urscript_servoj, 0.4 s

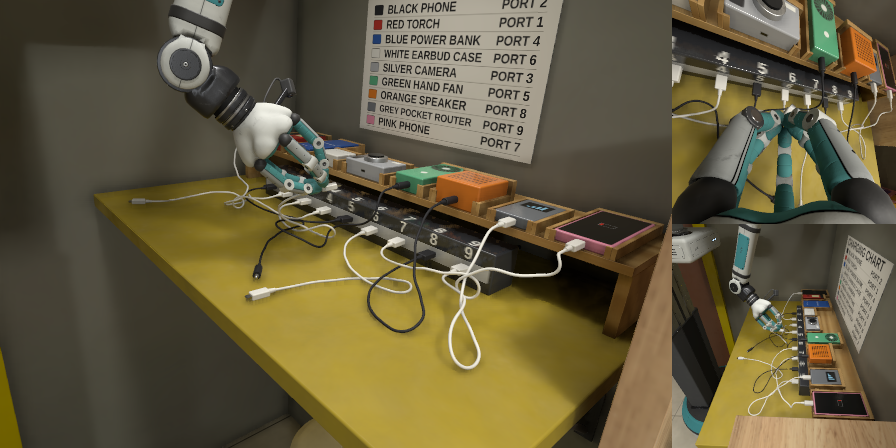R joints 8 67 132 15 -69 113, 474 -115 115, 69 -33 -64, -58 -78 -22, 9, tips 0 -12 147, 8 -3 144, 7 10 147, -7 11 146, -10 -4 146. Torso joints 964. Base. Camera 27 -681 300, 62 71 -34, 77 -64 5
servoj([0.1354, 1.1721, 2.3098, 0.2553, -1.1980, 1.9758])
rq_move(241)
set_thumb([0.000, -0.012, 0.147])
set_index([0.008, -0.003, 0.144])
set_middle([0.007, 0.010, 0.147])
set_ring([-0.007, 0.011, 0.146])
set_little([-0.010, -0.004, 0.146])
set_torso([0.964])
set_base([0.000, 0.000, 0.0000])

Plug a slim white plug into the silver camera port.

servoj([0.2320, 1.0836, 2.2632, -0.0316, -1.0022, 1.8270])
rq_move(255)
set_thumb([0.000, -0.009, 0.145])
set_index([0.007, -0.002, 0.144])
set_middle([0.004, 0.006, 0.144])
set_ring([-0.005, 0.006, 0.144])
set_little([-0.007, -0.002, 0.144])
set_base([0.000, 0.000, 0.0001])
